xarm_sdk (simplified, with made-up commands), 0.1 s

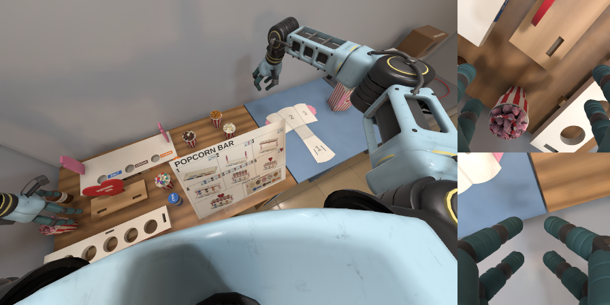R 648 -289 240, 26 -1 -97, 11 99 2, 17, tips 19 -17 131, 19 17 131, -19 17 131, -19 -17 131. L 318 515 146, 10 -6 -99, -66 -75 -2, 101, tips 19 59 131, 19 -58 131, -19 -58 131, -19 58 131. Base. Head -13 62. Camera 117 -13 685, 46 -11 -88, -22 -97 0
right.set_servo_cartesian([647.7, -288.9, 239.5, 178.8, 15.0, 173.4])
right.set_gripper_position(133)
right.move_thumb(18.5, -16.9, 131.3)
right.move_index(18.6, 16.8, 131.5)
right.move_middle(-18.6, 16.7, 131.5)
right.move_ring(-18.6, -17.2, 131.3)
left.set_servo_cartesian([318.5, 514.6, 146.2, -179.0, -6.7, -41.3])
left.set_gripper_position(766)
left.move_thumb(18.6, 58.8, 131.1)
left.move_index(18.6, -58.1, 131.2)
left.move_middle(-18.6, -58.3, 131.4)
left.move_ring(-18.6, 57.9, 131.1)
base.move(0.0, 0.0, 0.0)
head.move(-12.8, 61.6)

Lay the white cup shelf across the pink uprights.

right.set_servo_cartesian([647.9, -288.9, 239.6, 178.8, 15.0, 173.4])
right.set_gripper_position(136)
right.move_thumb(18.5, -17.2, 131.5)
right.move_index(18.6, 16.9, 131.4)
right.move_middle(-18.6, 16.8, 131.4)
right.move_ring(-18.6, -17.3, 131.2)
left.set_servo_cartesian([253.4, 467.8, 132.3, -179.6, -3.3, -59.7])
left.set_gripper_position(770)
left.move_thumb(18.6, 59.0, 131.1)
left.move_index(18.6, -58.6, 131.5)
left.move_middle(-18.6, -58.7, 131.3)
left.move_ring(-18.6, 58.3, 131.1)
base.move(-0.1, 0.0, 0.0)
